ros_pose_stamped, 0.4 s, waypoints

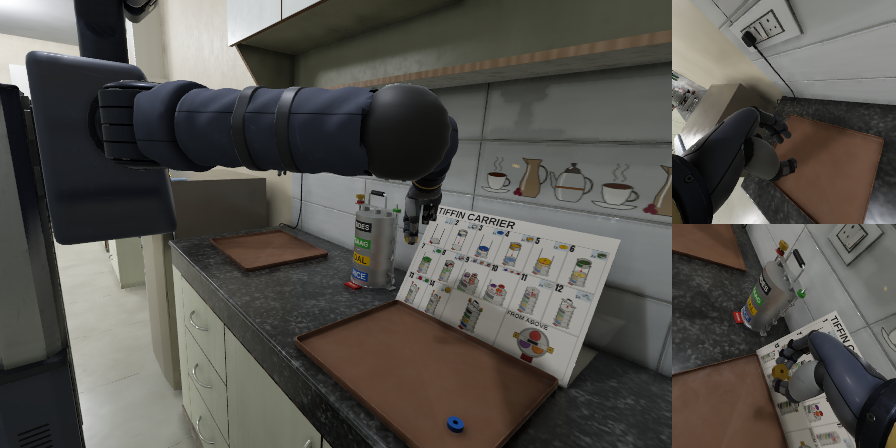R 575 -272 227, -1 -1 -100, 73 68 -1, 19, tips 15 30 124, 24 65 125, 6 64 125, -10 43 56, -22 42 51. L 591 355 317, 0 0 -100, -65 -76 0, 31, tips 14 -23 124, 24 -70 125, 6 -70 125, -10 -40 66, -22 -39 60. Base. Camera -26 -743 426, 61 76 -23, 78 -62 4
right_pose: {position: {x: 0.5745, y: -0.2722, z: 0.2269}, orientation: {x: -0.400, y: -0.916, z: 0.004, w: 0.002}}
right_gripper: {position: 0.0189}
right_thumb: {thumb_x: 0.0149, thumb_y: 0.0302, thumb_z: 0.1238}
right_index: {index_x: 0.0240, index_y: 0.0645, index_z: 0.1250}
right_middle: {middle_x: 0.0058, middle_y: 0.0638, middle_z: 0.1247}
right_ring: {ring_x: -0.0101, ring_y: 0.0432, ring_z: 0.0558}
right_little: {little_x: -0.0219, little_y: 0.0416, little_z: 0.0506}
left_pose: {position: {x: 0.5914, y: 0.3554, z: 0.3171}, orientation: {x: -0.938, y: 0.348, z: -0.001, w: 0.002}}
left_gripper: {position: 0.0313}
left_thumb: {thumb_x: 0.0145, thumb_y: -0.0233, thumb_z: 0.1244}
left_index: {index_x: 0.0240, index_y: -0.0697, index_z: 0.1253}
left_middle: {middle_x: 0.0059, middle_y: -0.0696, middle_z: 0.1252}
left_ring: {ring_x: -0.0100, ring_y: -0.0401, ring_z: 0.0658}
left_little: {little_x: -0.0216, little_y: -0.0388, little_z: 0.0598}
base: {forward: 0.0000, left: 0.0000, turn_left: 0.000}

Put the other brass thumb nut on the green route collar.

right_pose: {position: {x: 0.6635, y: -0.1618, z: 0.2835}, orientation: {x: -0.429, y: -0.903, z: 0.000, w: 0.000}}
right_gripper: {position: 0.0038}
right_thumb: {thumb_x: 0.0169, thumb_y: 0.0508, thumb_z: 0.1164}
right_index: {index_x: 0.0220, index_y: 0.0539, index_z: 0.1216}
right_middle: {middle_x: 0.0056, middle_y: 0.0545, middle_z: 0.1207}
right_ring: {ring_x: -0.0103, ring_y: 0.0426, ring_z: 0.0560}
right_little: {little_x: -0.0215, little_y: 0.0416, little_z: 0.0510}
left_pose: {position: {x: 0.5914, y: 0.3555, z: 0.3171}, orientation: {x: -0.937, y: 0.348, z: -0.001, w: 0.002}}
left_gripper: {position: 0.0309}
left_thumb: {thumb_x: 0.0146, thumb_y: -0.0233, thumb_z: 0.1244}
left_index: {index_x: 0.0241, index_y: -0.0695, index_z: 0.1253}
left_middle: {middle_x: 0.0055, middle_y: -0.0698, middle_z: 0.1251}
left_ring: {ring_x: -0.0101, ring_y: -0.0400, ring_z: 0.0659}
left_little: {little_x: -0.0213, little_y: -0.0388, little_z: 0.0598}
